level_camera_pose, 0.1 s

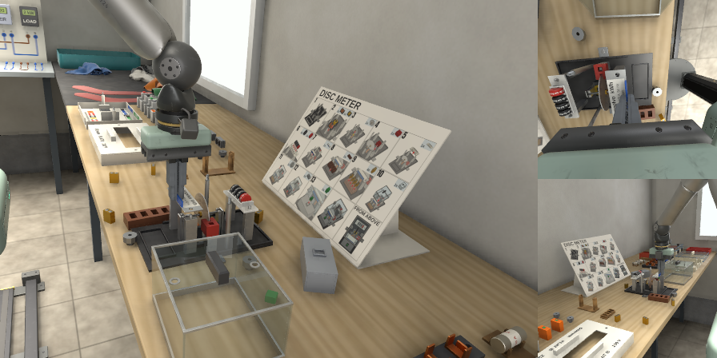R -139 305 641, 0 100 0, -87 0 -49, 2. Base. Camera 414, 4 38 92, 99 -10 0
R465576410500600500413500451002 B500500500

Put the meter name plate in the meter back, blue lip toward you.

R465577410500600500413500451000
